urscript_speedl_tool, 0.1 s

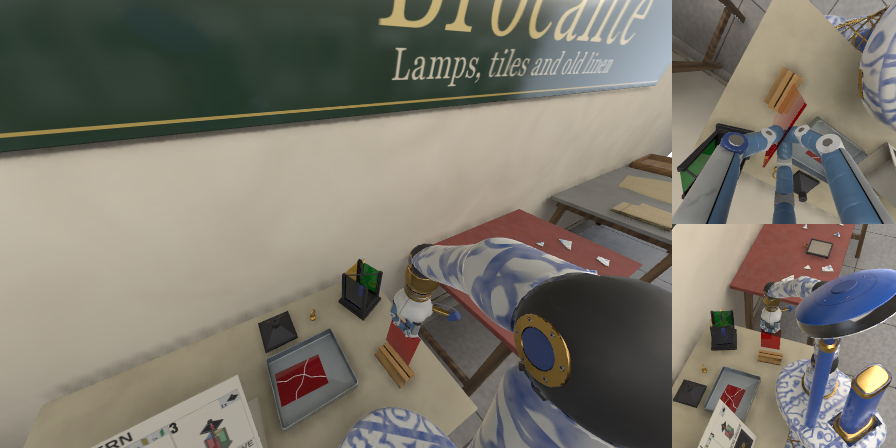R 190 585 334, 0 100 0, -83 1 -55, 0, tips 0 -9 146, 6 4 146, -6 4 145. Base. Camera 826, 0 58 81, 100 0 0

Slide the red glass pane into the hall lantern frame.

speedl(in_tool([0.000, 0.000, 0.000, 0.00, 0.00, 0.00]), a=5)
rq_move(255)
set_thumb([0.000, 0.000, 0.000])
set_index([0.000, 0.000, 0.000])
set_middle([0.000, 0.000, 0.000])
set_base([0.000, 0.000, 0.00])
